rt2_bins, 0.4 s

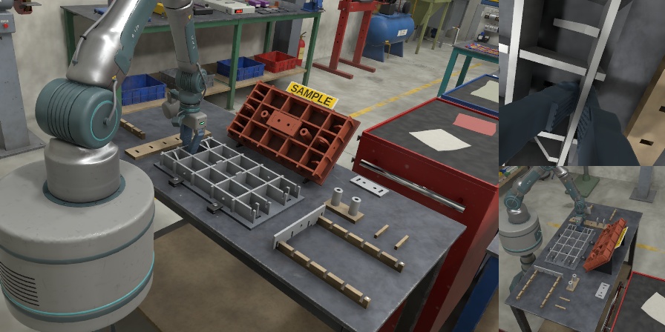R 507 51 20, 0 0 -100, 25 97 0, 6. Base. Camera -545 -656 692, 80 36 -49, 47 -88 12

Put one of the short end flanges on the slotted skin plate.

0 128 128 127 127 128 128 197 128 128 128
